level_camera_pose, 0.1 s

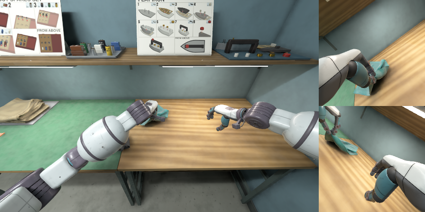R 325 504 505, -8 97 23, -34 -24 91, 60, tips 22 18 153, 30 98 155, 6 99 155. L -36 501 554, 5 95 30, -14 30 -94, 0, tips 21 -46 154, 29 -68 156, 5 -66 155. Base. Head 0 37. Camera 1402, 0 60 80, 100 0 0
R581626376492597523466476591060t500500500i500500500m500500500 L491625389505595530486530406000t500500500i500500500m500500500 B500500500 E500500

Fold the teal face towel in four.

R583626375492597523466476591060m500499500 L496622382506595531483532407000t503474490i500519492m501509496
